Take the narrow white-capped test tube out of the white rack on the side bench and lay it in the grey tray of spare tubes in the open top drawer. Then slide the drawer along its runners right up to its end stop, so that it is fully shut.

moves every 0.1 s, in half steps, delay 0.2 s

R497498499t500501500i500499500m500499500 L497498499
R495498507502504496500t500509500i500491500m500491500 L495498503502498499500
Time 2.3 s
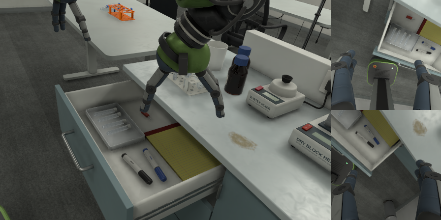C534 R516572362512599511599488494126t500425646i512574647m488574647e445498330 L436572456511599501575492434126t500575645i512426647m488426647e350503413

R492500523506508494500t500512500i500488500m500488500 L488498507502496496500
R488500544510514490500t500511500i500489500m500489500 L480498514506492494500
R483500563515522482500t500510499i500490499m500490499 L473496521507490492500
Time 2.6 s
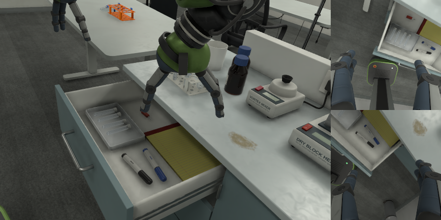C534 R516572363513598512599487492115t500433646i512565647m488565647e444498330 L436572456512599502576492435126t500575645i512426647m488426647e349503413

R479502579517528478500t500511500i500489500m500489500 L465496527510486490500
R475504588521532476500t500511500i500489500m500489500 L457494534513482486500
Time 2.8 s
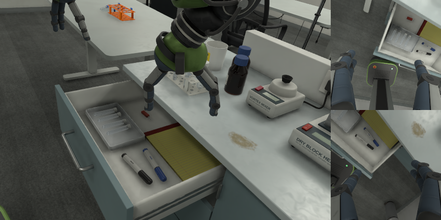C534 R515572367518597515598484487103t500439646i512560647m488560647e441500330 L434572458514599504577492437126t500575645i512426647m488426647e347504412

R476502595523532475500t500504500i500497500m500497500 L453494539514480485500
R475502596524534474500t500514500i500489500m500489500 L451494540515478482500
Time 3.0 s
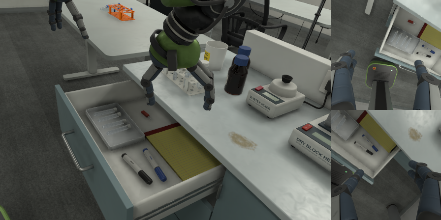C534 R514573372523596517596480480093t500444646i512554647m488554647e436501330 L432571460516599506579491439126t500575645i512426647m488426647e344505410

R477502596524534474500t500502500i500499500m500499500 L450494541516478484500
R476504597524534474500t500513500i500490500m500490500 L450494541516478484500
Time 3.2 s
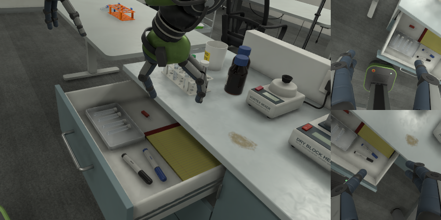C534 R512573380531593520592475471086t500448646i512551647m488551647e432503329 L429571463519597511582490443126t500575645i512426647m488426647e340506407

R476504597524534474500t500497500i500501500m500501500 L451494540516478484500
R476506597524534474500 L452494541514480485500
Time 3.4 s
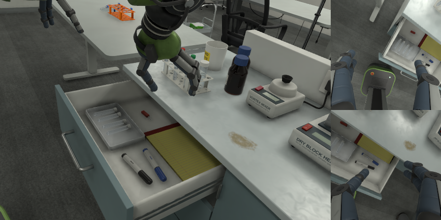C534 R511573388540589522587471460076t500453646i512547647m488547647e427504329 L425571466523596516584488448126t500575645i512426647m488426647e336506404

R476504595524532474500 L457496537513480486500
R478506589523530475500 L461496532511484487500
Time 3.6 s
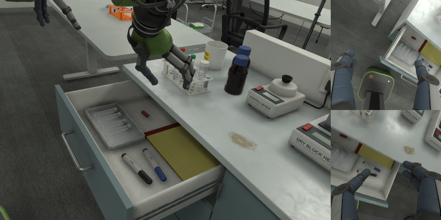C534 R509574396548585523581468450072t500455646i512545647m488545647e424505329 L421570470526594521587487452126t500575645i512426647m488426647e333507402

R481504578519526477500 L468498525510486490500
R485502562515522482500 L476498518508490491500
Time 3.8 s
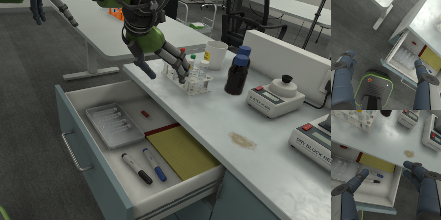C534 R508574403556580524574466441078t500452646i512547647m488547647e421505329 L418570473529592526589485457126t500575645i512426647m488426647e332507400

R489500541512514489500 L484498512506492494500
R494500522
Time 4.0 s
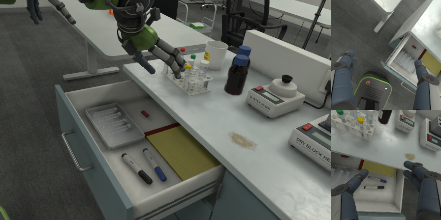C534 R507574410562575523567465434079t500451646i512547647m488547647e420505330 L415570475531591529590483459126t500575645i512426647m488426647e330507398

hold
hold
